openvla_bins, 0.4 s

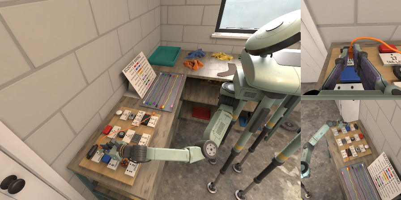R -262 268 785, -85 9 51, 36 -60 72, 12. Base. Camera 812, -5 -76 -64

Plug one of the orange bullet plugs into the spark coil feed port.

101 137 146 131 124 128 15 128 128 128
